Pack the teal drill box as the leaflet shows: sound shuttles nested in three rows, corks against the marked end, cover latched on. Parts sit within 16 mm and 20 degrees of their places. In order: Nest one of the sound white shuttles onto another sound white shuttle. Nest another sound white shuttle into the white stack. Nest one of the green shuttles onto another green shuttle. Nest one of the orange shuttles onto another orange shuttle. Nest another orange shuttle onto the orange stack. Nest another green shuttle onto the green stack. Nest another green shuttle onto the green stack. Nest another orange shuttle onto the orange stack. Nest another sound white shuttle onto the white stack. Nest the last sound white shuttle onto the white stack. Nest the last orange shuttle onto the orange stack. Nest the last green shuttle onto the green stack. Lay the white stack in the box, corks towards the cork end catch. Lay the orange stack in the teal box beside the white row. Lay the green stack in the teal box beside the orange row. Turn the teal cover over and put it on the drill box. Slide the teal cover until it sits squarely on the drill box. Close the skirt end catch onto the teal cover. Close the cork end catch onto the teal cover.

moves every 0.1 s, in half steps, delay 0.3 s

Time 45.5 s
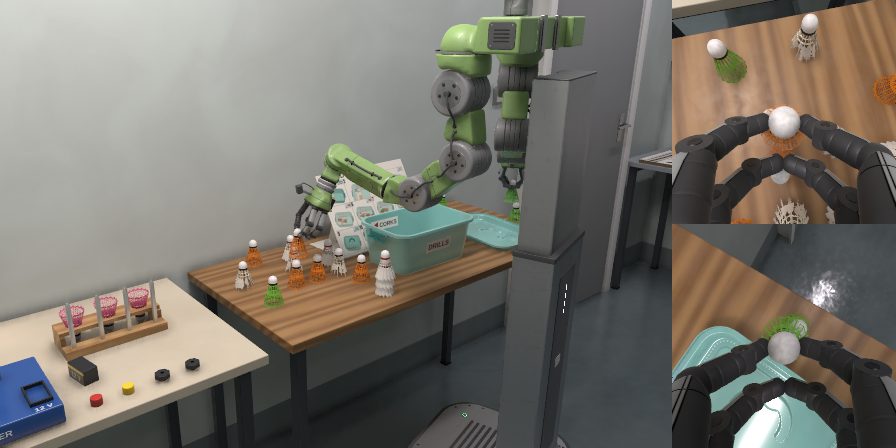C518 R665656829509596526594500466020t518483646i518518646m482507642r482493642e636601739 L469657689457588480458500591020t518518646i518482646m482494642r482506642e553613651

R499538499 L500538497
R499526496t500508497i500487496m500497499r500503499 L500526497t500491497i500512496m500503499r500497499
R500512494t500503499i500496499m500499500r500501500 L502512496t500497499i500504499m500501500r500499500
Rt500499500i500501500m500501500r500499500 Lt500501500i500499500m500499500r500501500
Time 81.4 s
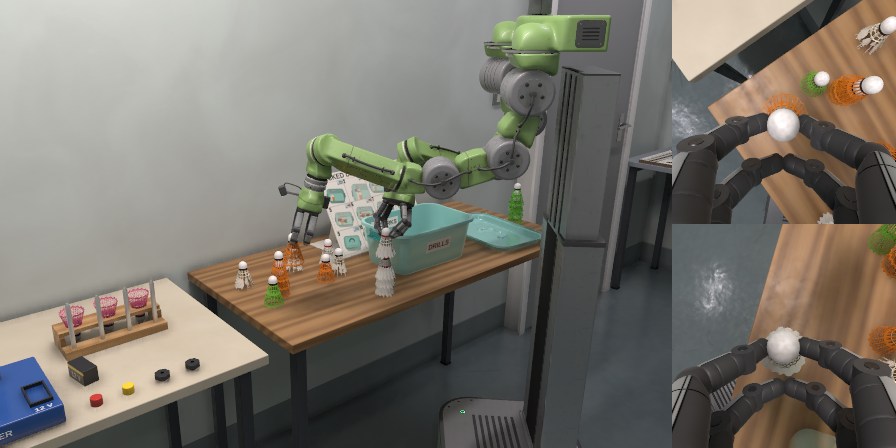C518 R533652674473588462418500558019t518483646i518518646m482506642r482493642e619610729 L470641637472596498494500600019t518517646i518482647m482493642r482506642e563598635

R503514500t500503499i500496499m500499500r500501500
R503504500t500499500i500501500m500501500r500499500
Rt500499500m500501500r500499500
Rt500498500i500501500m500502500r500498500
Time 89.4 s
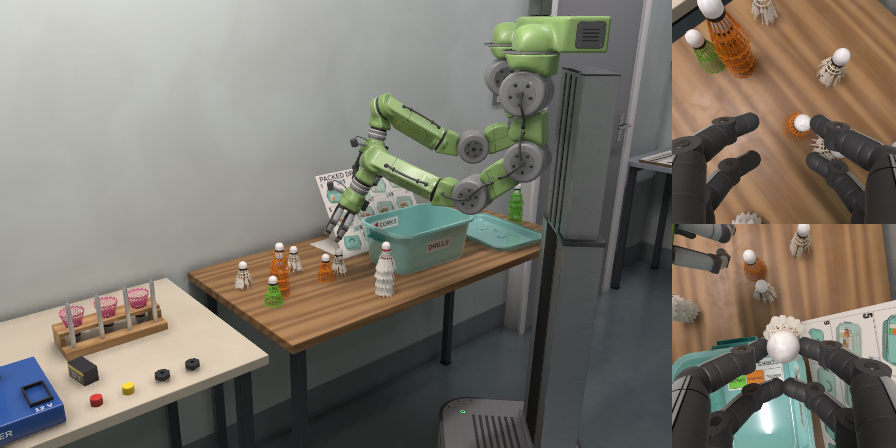C518 R517627733475596486447499585020t518482646i518518646m482505642r482493642e603598733 L492654688452588503507500600042t518529647i518471647m482472646r482528646e588613647

hold
hold
B500504496
B500512489
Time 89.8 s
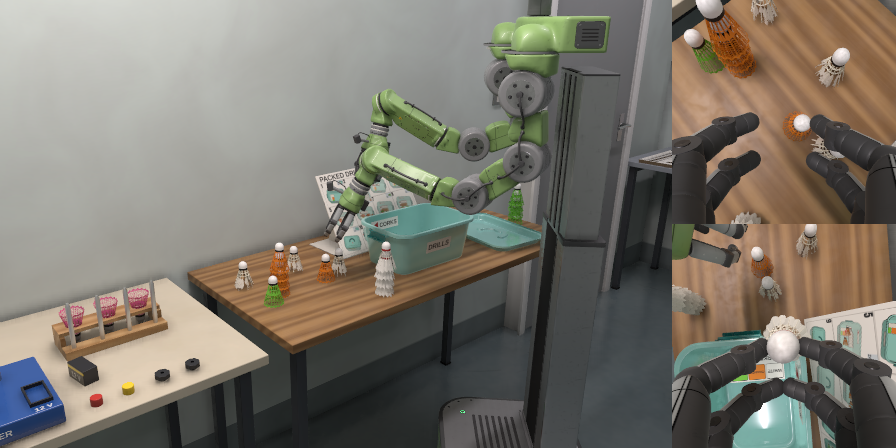C518 R519625734477596485444500583020t518482646i518518646m482505642r482493642e604596733 L492654688452588503507500600042t518529647i518471647m482472646r482528646e588613647

B500520480
B499528471
B499536464
B500544457
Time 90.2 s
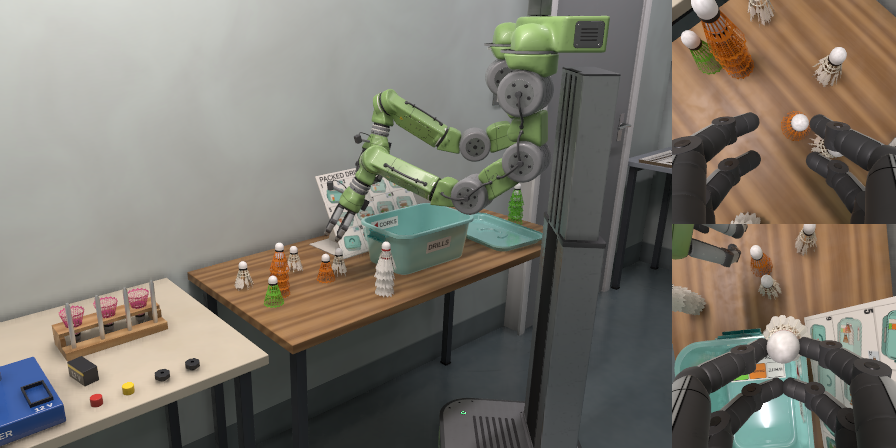C518 R520626734476596485446500584020t518482646i518518646m482505642r482493642e604596732 L492654689452588504509501600042t518529647i518471647m482472646r482528646e587613646

B501550450
B501556444
B501560440
B501563437
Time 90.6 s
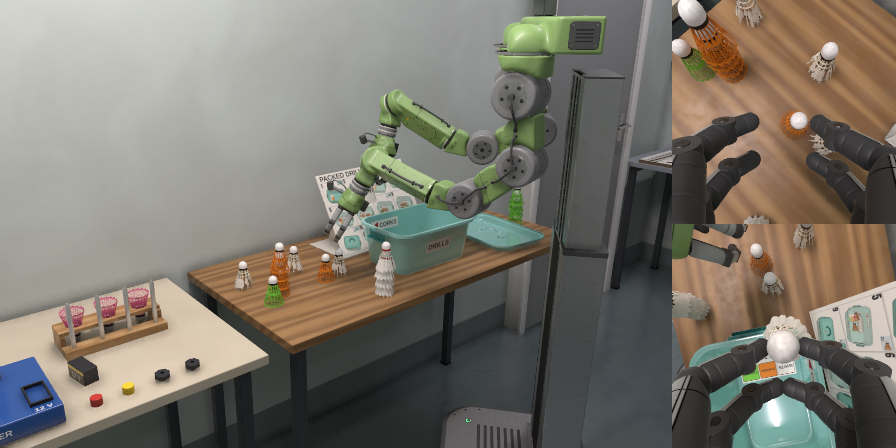C518 R525625730475596488456500590020t518482646i518518646m482505642r482493642e608596720 L492654688453588509520500598042t518529647i518471647m482472646r482528646e583613636

R500498497 B501566434
B501567433
B502568432
B502567433
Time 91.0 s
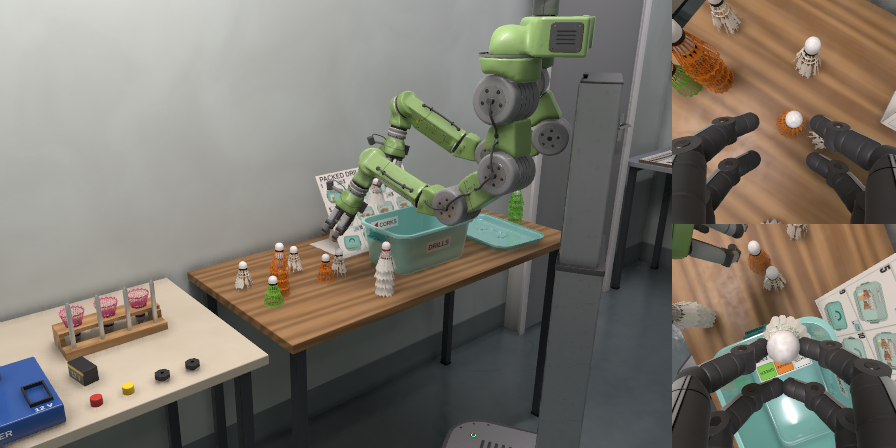C518 R532625724473596492472500596020t518482646i518518646m482505642r482493642e612596701 L492654689455588517537500593042t518529647i518471647m482472646r482528646e572613622

B502566434
B501562437
B501558441
B501553447
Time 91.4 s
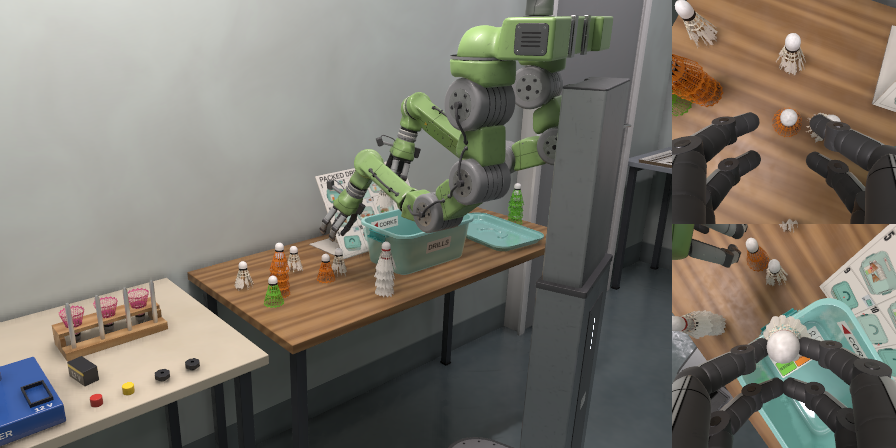C518 R538625716472596498492500600020t518482646i518518646m482505642r482493642e612596677 L492654689460588526554500584042t518529647i518471647m482472646r482528646e558613609

B500548452
B500541459
B500533466
B500526474
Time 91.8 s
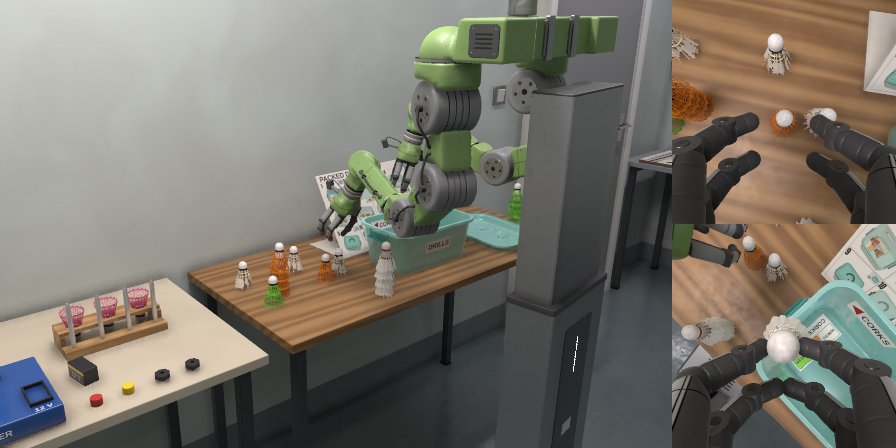C518 R542625708472596503509500600020t518482646i518518646m482505642r482493642e608596657 L492654689465588532568500574042t518529647i518471647m482472646r482528646e543613599

B499518482
B499509491
hold
hold
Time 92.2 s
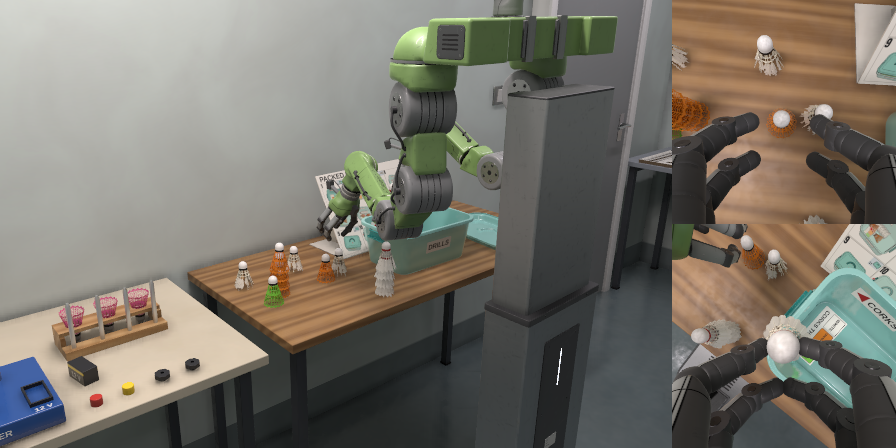C518 R543625704473596505518500598020t518482646i518518646m482505642r482493642e604596646 L492654689468588536574500567042t518529647i518471647m482472646r482528646e533613594

hold
hold
hold
R497500494500498500500 L497502494
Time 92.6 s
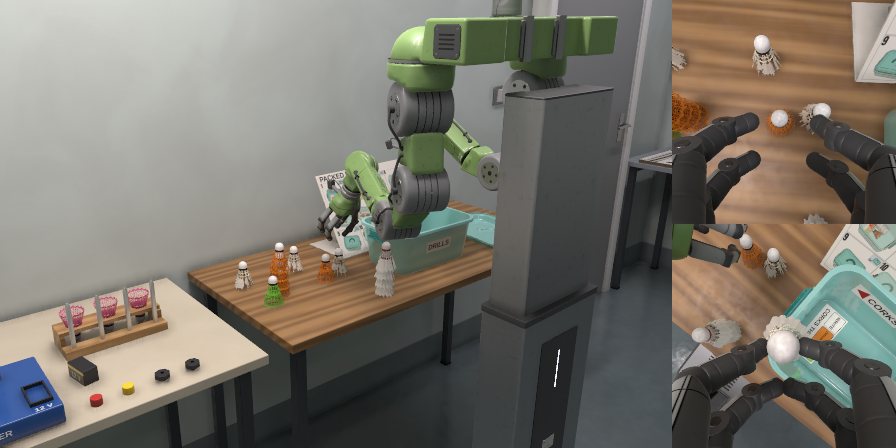C518 R544625704472596505519500598020t518482646i518518646m482505642r482493642e604596644 L493654690468588536575500566042t518529647i518471647m482472646r482528646e532613594

R497510494500492500500 L495518491500502500500
R497522494500482500500 L494536490
R497530494500476500500 L494544490499504499500
R497532494500474500500 L495538491
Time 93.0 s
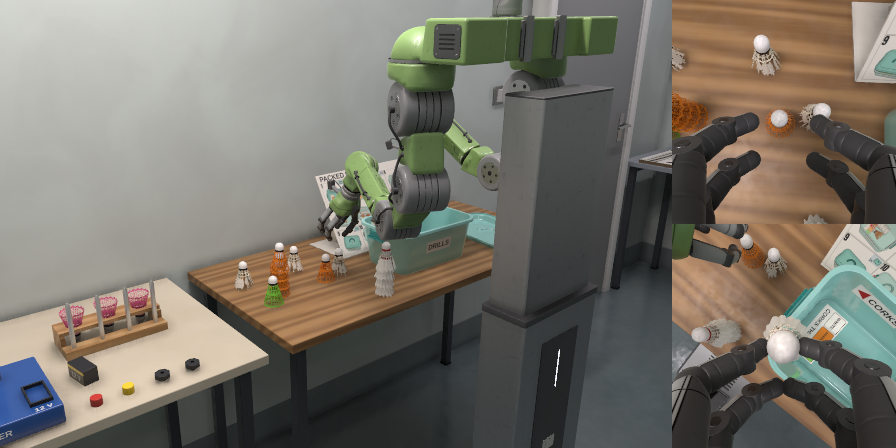C518 R544626704472596505518500598020t518482646i518518646m482505642r482493642e604596644 L492654689468588536575500566042t518529647i518471647m482472646r482528646e532613594

R496528496500478500500 L496520493
R496522496500482500500 L499506496
R497512494
hold
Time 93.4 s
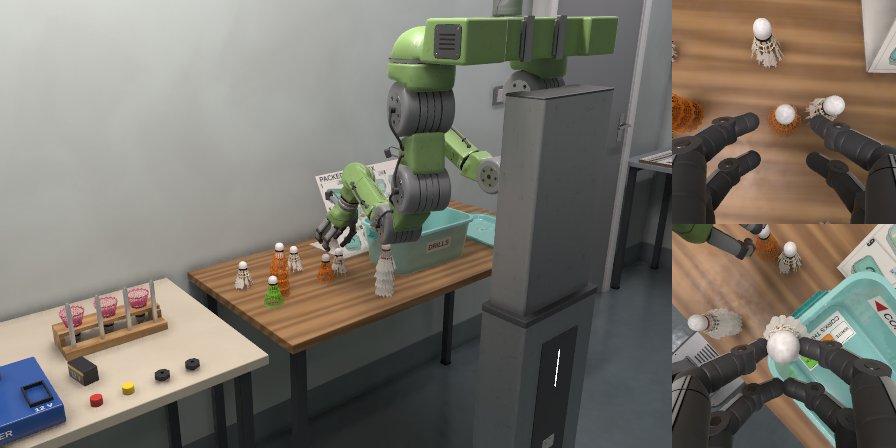C518 R543632703472596500501500600020t518482646i518518646m482505642r482493642e604599644 L491663688470588536576500565042t518529647i518471647m482472646r482528646e532615592

hold
hold
L497528503
L492556509
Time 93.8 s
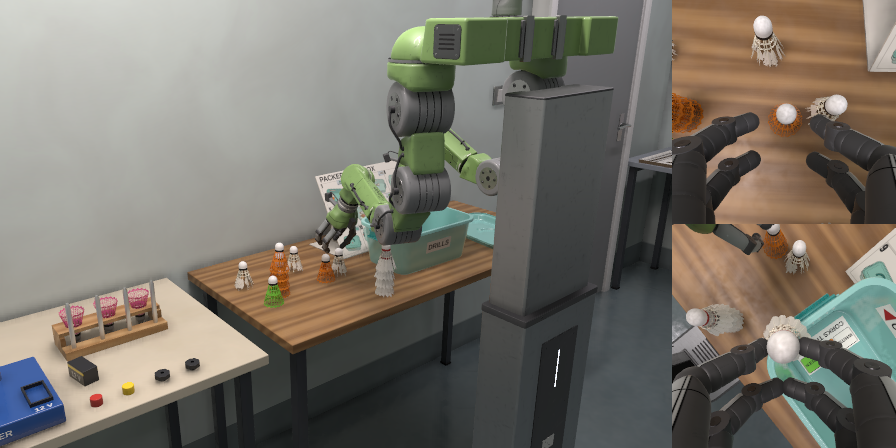C518 R542635702472596498495500600020t518482646i518518646m482505642r482493642e603600645 L491663688470588536576500565042t518529647i518471647m482472646r482528646e532615591

Rt500513495i500485495 L491568511
L491562511
R501500499500498500500 L493550507
L496534504
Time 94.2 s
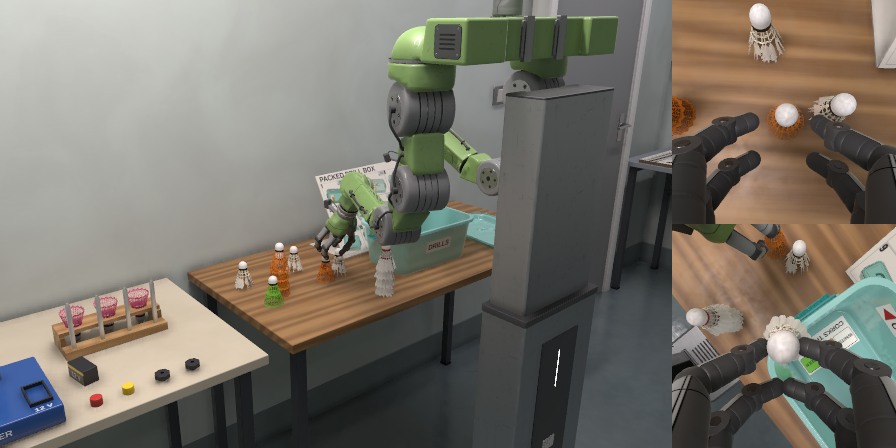C518 R542634702472596498495500600020t518482646i518518646m482505642r482493642e603600645 L490670689470588536576500565042t518529647i518471647m482472646r482528646e531616592

L499518501
Rt500511496i500483494
L500500497
R500498497 Lt500496500i500503500m500502501r500498501
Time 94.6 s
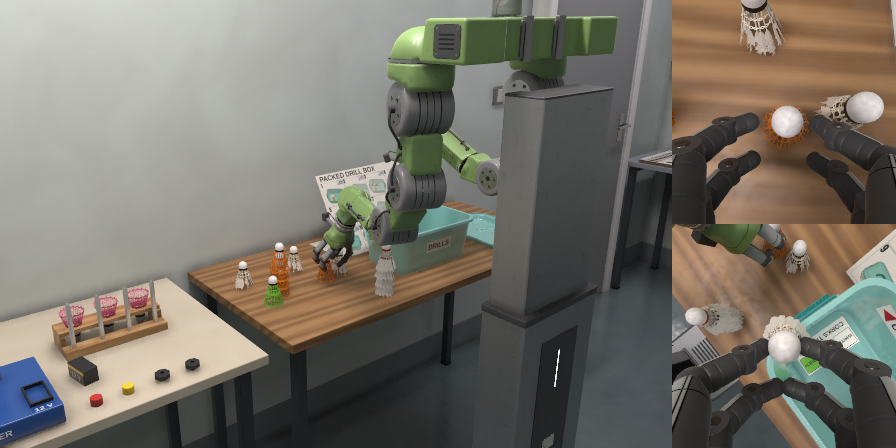C518 R542635702472596498494500600020t518483646i518518647m482505642r482493642e603600645 L488680691470588536576500565042t518529647i518471647m482472646r482528646e530617595

Lt500491500i500509500m500508501r500492501
Lt500487500i500513500m500512500r500488500
Lt500492500i500509500m500509500r500491500
Lt500495498i500507498m500507498r500493498
Lt500492496i500512495m500511496r500489496
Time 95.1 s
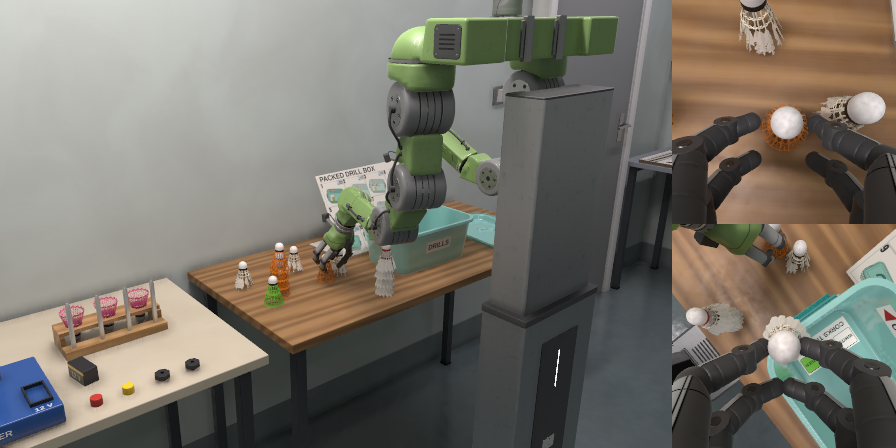C518 R542635702472596498494500600020t518483646i518518647m482505642r482493642e603600645 L488680691470588536576500565035t518525647i518474647m482474647r482526647e530617595

Lt500488495i500517493m500515494r500485494
hold
R502498496 L500496497t500487496i500516494r500492497
R498498486501492499500 L500482497
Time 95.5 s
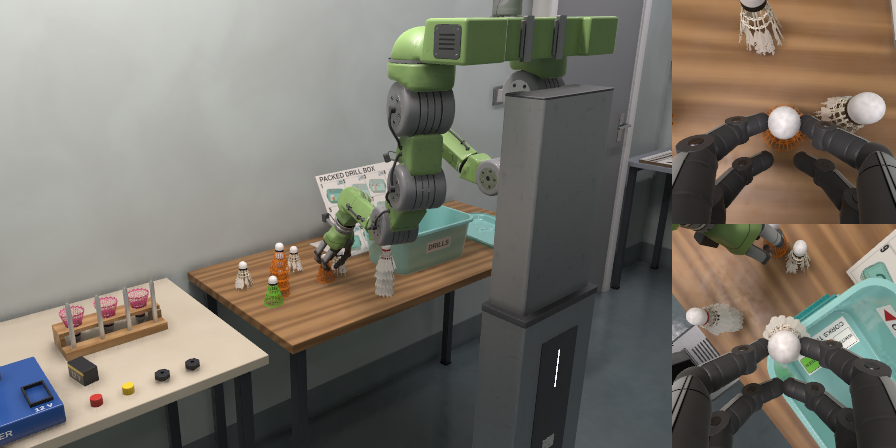C518 R542635702472596498494500600020t518483646i518518647m482505642r482493642e603600645 L488680691470588536576500565020t518518646i518482646m482485645r482515645e530617595

R492500473501480499500 L499466496i500517494
R489500461500472500500 L494452487
R487500455500468500500 L486442475
R487500455500468500500 L477432462
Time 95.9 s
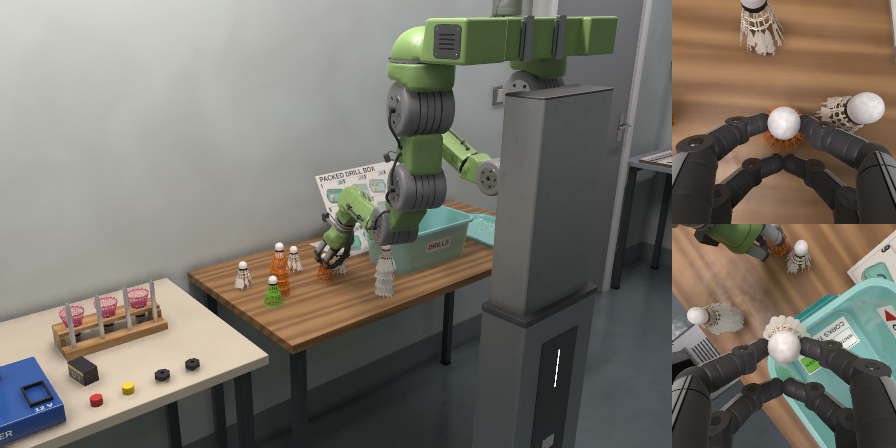C518 R542635701473596498492500600020t518483646i518518647m482505642r482493642e603600644 L488679691470588536576500564019t518517647i518482646m482493642r482506642e530617595

R488500460500470500500 L469426453
R491500465499474501500 L465422448
R493500474500480500500 L463422447
R497500484500490500500 L465422446
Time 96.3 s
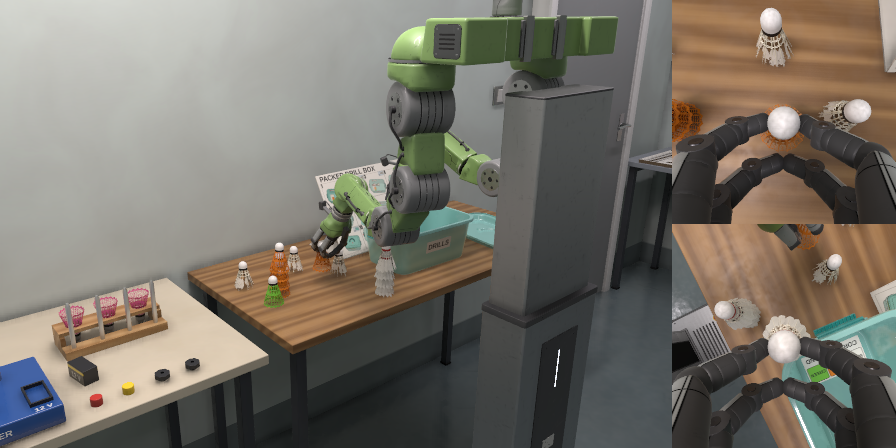C518 R540635693474596493471499596020t518483646i518518647m482505642r482493642e604600642 L485668687470588536576500564019t518517647i518482646m482493642r482506642e530616591

L466424447
L469430453
L474438459
L478450466
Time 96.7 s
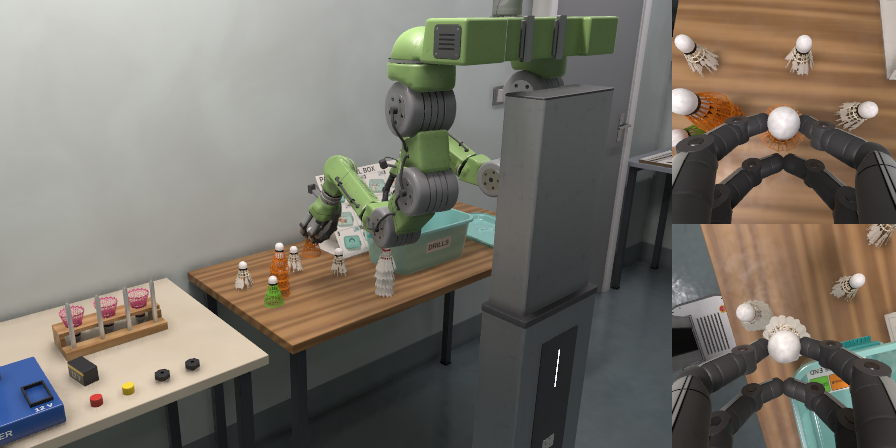C518 R538635688475596489458499591020t518483646i518518647m482505642r482493642e603599641 L478652676470588537577499564019t518517647i518482646m482493642r482506642e530614585

L482462473
L491478484
hold
hold
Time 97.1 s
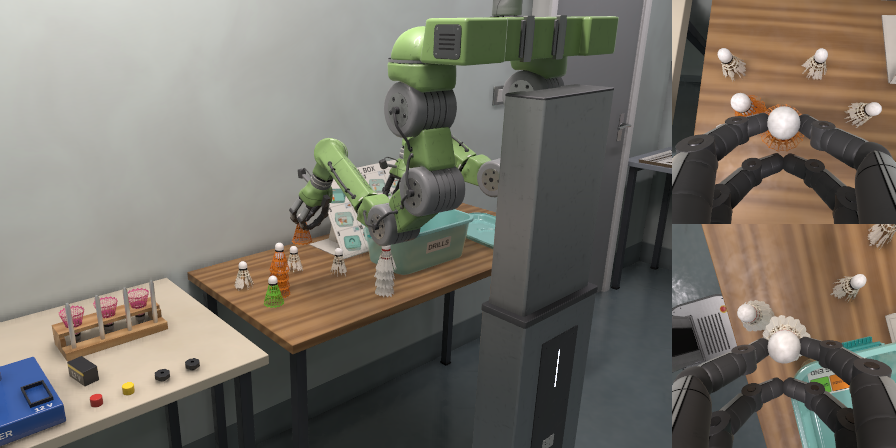C518 R538635688475596489458500591020t518483646i518518647m482505642r482493642e603599641 L472639667470588537577500564019t518517647i518482646m482493642r482506642e529611583

hold
hold
R497502476 L479502497
R494506452 L456506496
R491512433e519518470 L439512495e487496509
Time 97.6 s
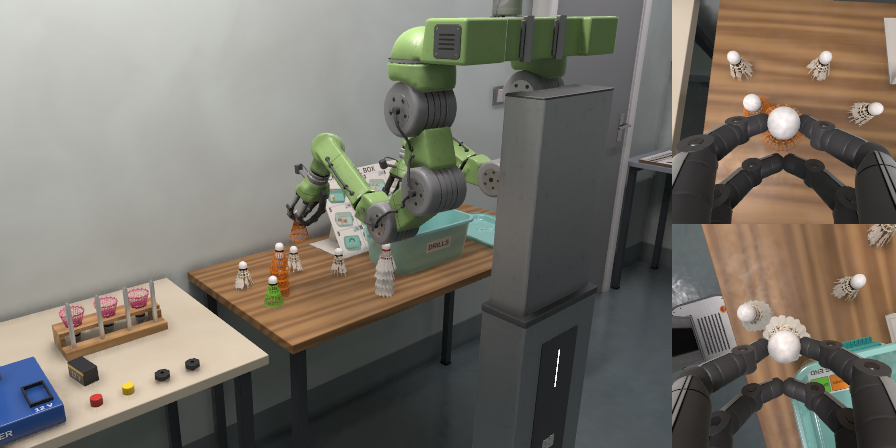C518 R538635688475596489458500591020t518483646i518518647m482505642r482493642e603599641 L471636665470588536576500565019t518517647i518482646m482493642r482506642e528610583

R491520430e509512484 L435520493e471498515
R493540444 L451540496
R495558467 L473558497
R499562487 L490560498
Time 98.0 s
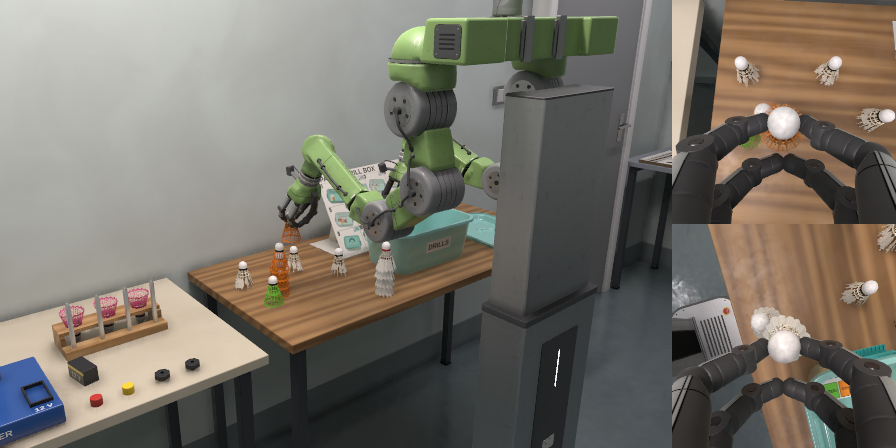C518 R537636680475596489458499591020t518483646i518518647m482505642r482493642e606601637 L463638665470588536576500565019t518517647i518482646m482493642r482506642e525610585

R502554496 L499552499
R503540500 L503538497
R501528499t500509497i499487496m500497499r500504499 L504526499t500491497i500513496m500503499r500497499
Rt500503499i500496499m500499500r500501500 L503512497t500497499i500504499m500501500r500499500
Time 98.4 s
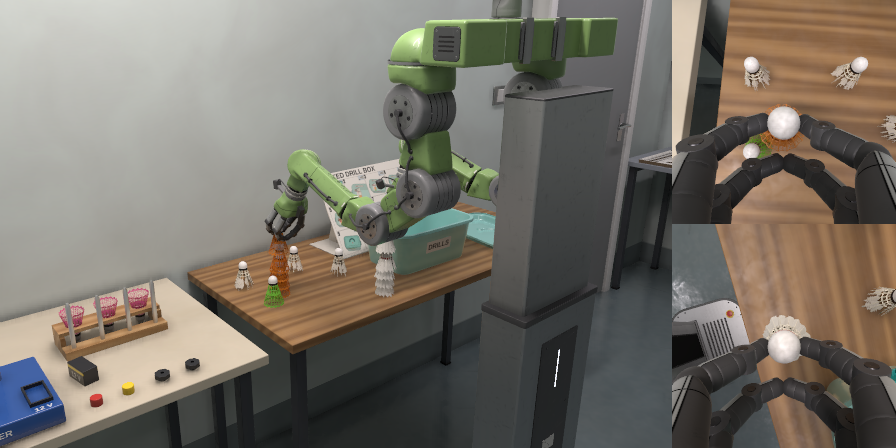C518 R535647672476596489458500591020t518483646i518518647m482505642r482493642e610606633 L455648665470589536576500564019t518517647i518482646m482493642r482506642e523612585

R501502499t500499500i500501500m500501500r500499500 Lt500501500i500499500m500499500r500501500
Rt500499500i500501500m500501500 Lt500501500i500499500m500499500r500501500
Rt500498500i500501500m500502500r500498500 Lt500502500i500499500m500498500r500502500
R501500499t500498500i500502500m500502500r500497500 Lt500502500i500498500m500497500r500503500
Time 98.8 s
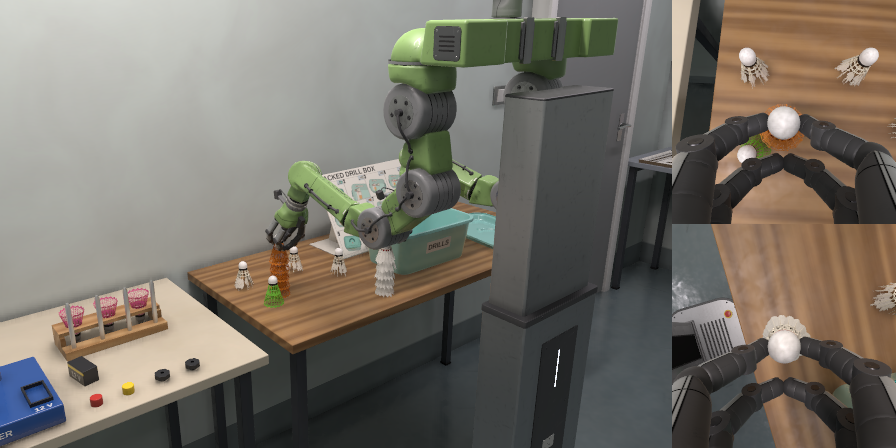C518 R535654672475596489458500591020t518482646i518519647m482506642r482493643e610609632 L456655665470588536576500565020t518517647i518481647m482493643r482506643e523614584

Rt500494500i500505500m500509501r500492501 Lt500506500i500494500m500492501r500509501
Rt500490500i500509500m500517503r500485503 Lt500510500i500490500m500484503r500517503
Rt500493500m500517503r500485503 Lt500508500i500493500m500484503r500516503
Rt500496500i500504500m500513503r500488503 Lm500488503r500512503
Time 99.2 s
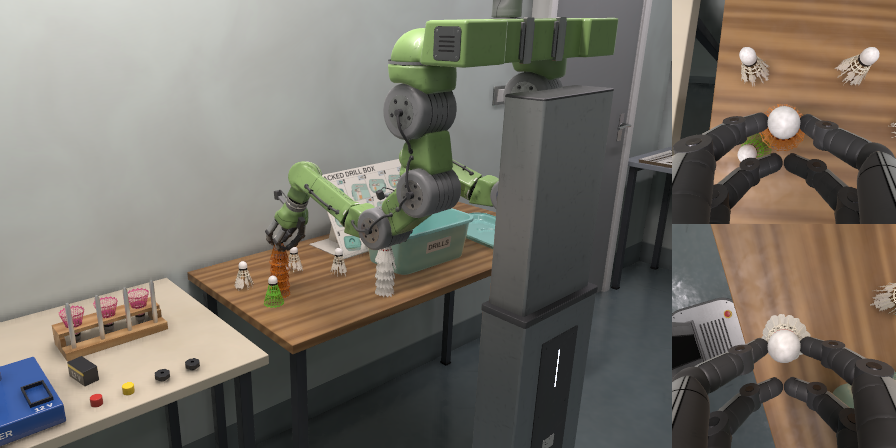C518 R535654672475596489458500591025t518480646i518521647m482508642r482490643e610609632 L456655664470588536576500565024t518520647i518479647m482491643r482508643e524614584

Rm500507501 Lm500493501r500507501
Rm500504501r500496501
R501496499 L501496499m500498500r500502500
R504480499 L503482497
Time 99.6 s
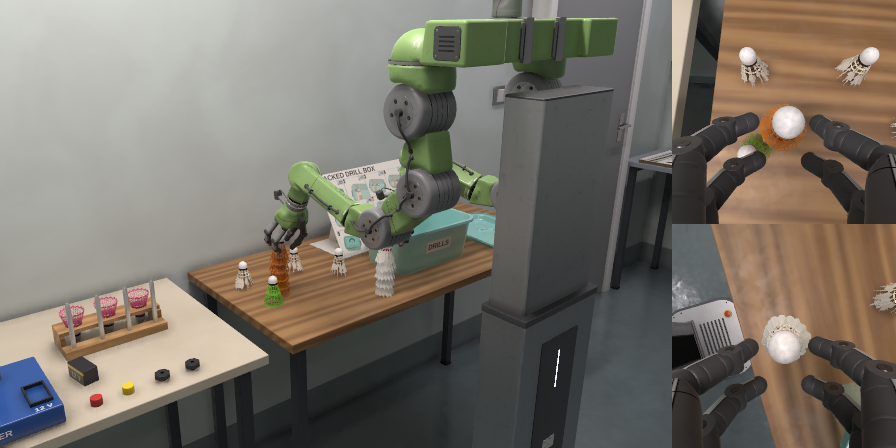C518 R535654672475596489458500591041t518472647i518529647m482524646r482475646e610609632 L456655665470588536576500565042t518529647i518471647m482475646r482525646e524614584

R507464502m500501500 L506468492500502500500
R510456518500506503500 L505468479497506497500
R512460535501514504500 L501480465493510495500
R512476556502526509500 L494510452488516492500
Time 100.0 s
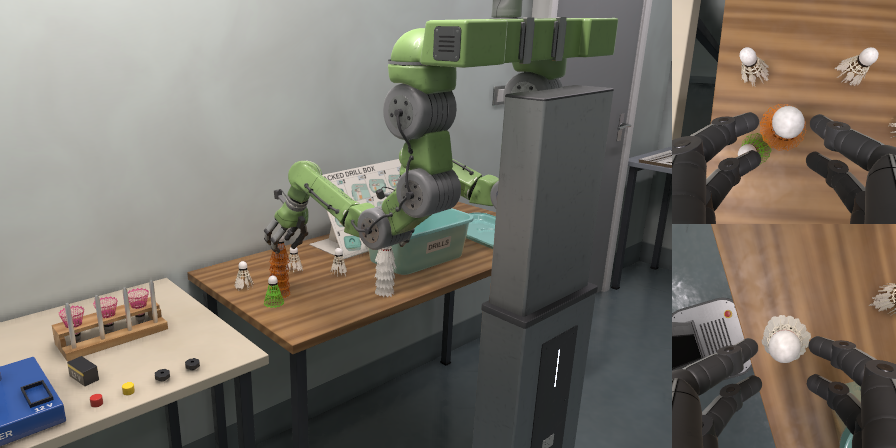C518 R535652672475596489458500591042t518471647i518529647m482528646r482472647e610608632 L456653664470588536576500565042t518529647i518471647m482472646r482528646e524614584

R510494574502534511500 L487538447484522491500
R512504583502538511500 L486548448482524489500
R512504586504538510500 L486544454485522489500
R516504585505538512500 L491534463488518492500
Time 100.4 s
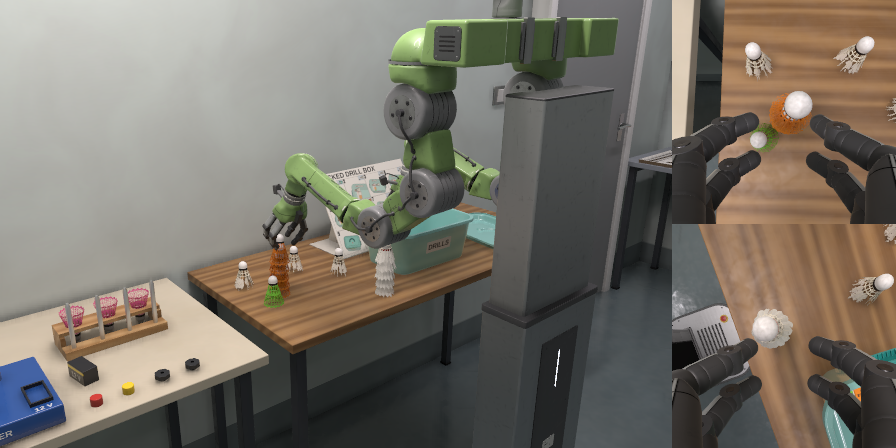C518 R537645679471595492467498594042t518471647i518529647m482529646r482471647e610606633 L456650658475591534581500559042t518529647i518471647m482472646r482528646e523612582

R521504583504538513500 L495526470490514495500
R527504581504538513500 L497514481
R530502578505540512500
R534502577505540512500
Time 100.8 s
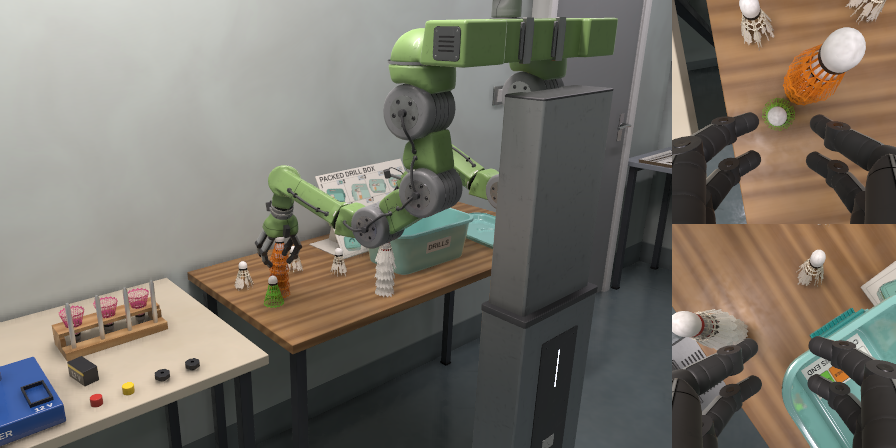C518 R539646697463593502494495600042t518471647i518529647m482529646r482471647e609607637 L453660648487595527589500545042t518529647i518471647m482472646r482528646e520612582

R537504577505538512500
R541504576505538512500 L501498499
R544504573505538512500
R550504568504540510500
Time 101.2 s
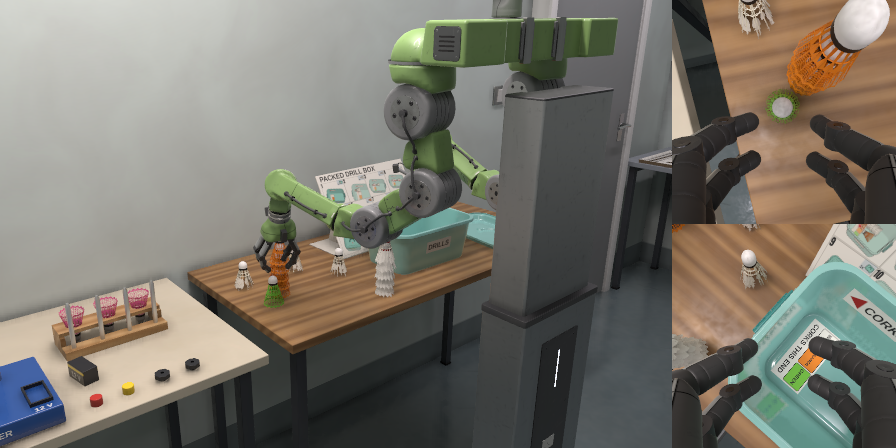C518 R545646714457589515522494597042t518471647i518529647m482529646r482471647e609609640 L453662646488596525591500542042t518529647i518471647m482472646r482528646e519612582

R553504565504538513500
R557502564508534517500
R559504563510530520500
R560504562513526526500
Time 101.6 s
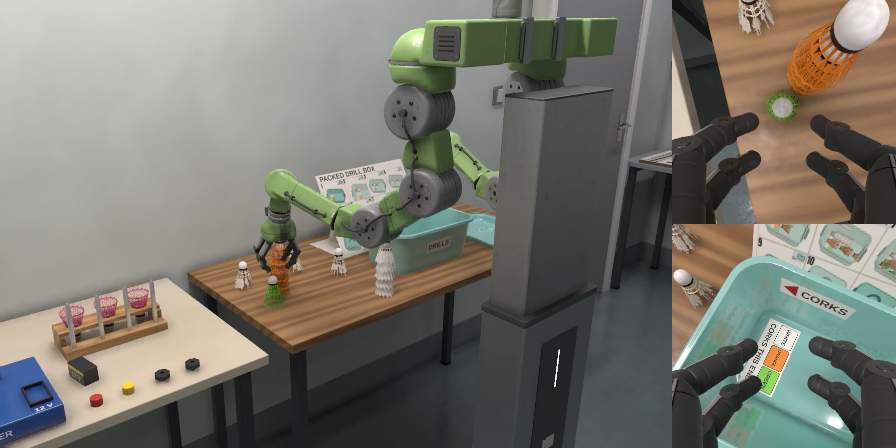C518 R554647731456585529548495588042t518471647i518529647m482529646r482471647e610610642 L453662646488596525591500542042t518529647i518471647m482472646r482528646e519612582

R559504560515524529500
R556504554515522526500
R548504548513518523500
R539502538512514519500
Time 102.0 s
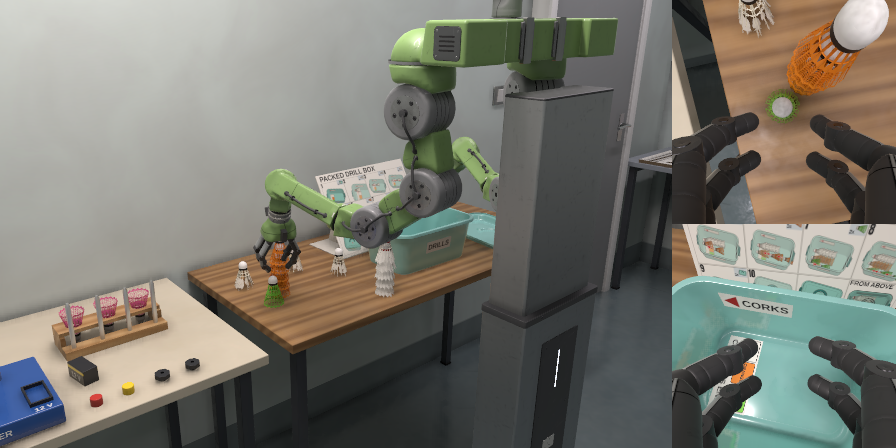C518 R566648744451576543566500575042t518471647i518529647m482529646r482471647e612612643 L453662646488596525591500542042t518529647i518471647m482472646r482528646e519612582

R531502529509512513500
R519500515507508507500
hold
R500500497
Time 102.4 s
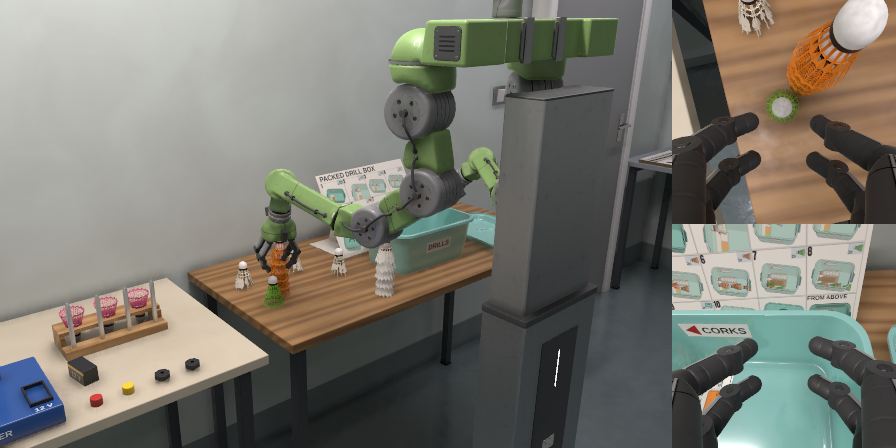C518 R576648755446563555575506566042t518471647i518529647m482529646r482471647e615614644 L453662646488596525591500542042t518529647i518471647m482472646r482528646e519612582

R499500496500500500500
R500500497 L501504499
L497528503
L494554505
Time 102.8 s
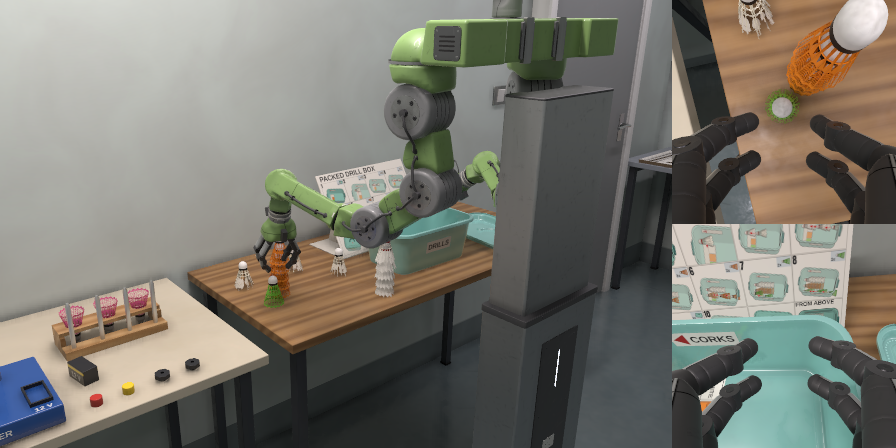C518 R578649758446560559577507564042t518471647i518529647m482529646r482471647e615615644 L453662646488596525591500542042t518529647i518471647m482472646r482528646e519612582

L493566507
L494566505500500500500
L497552505
L500534503
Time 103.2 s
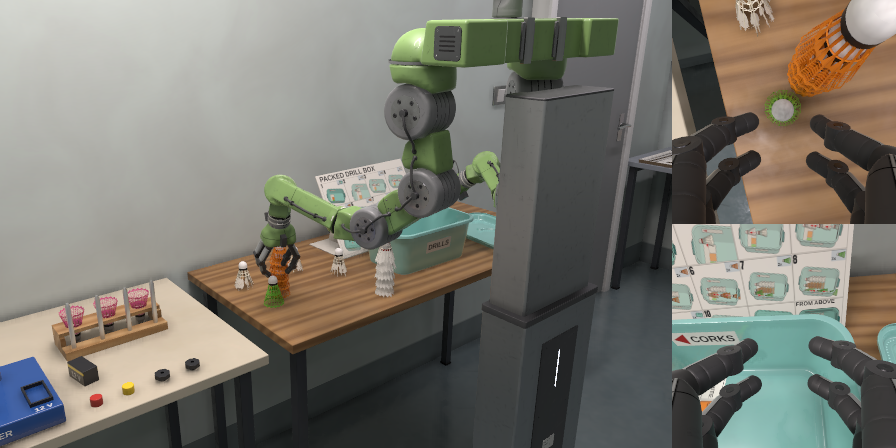C518 R578649758445560559577507564042t518471647i518529647m482529646r482471647e615615644 L452667647488596525591500542042t518529647i518471647m482472646r482528646e519613582

L500516500
hold
hold
Lt500496499i500503499m500502500r500498500
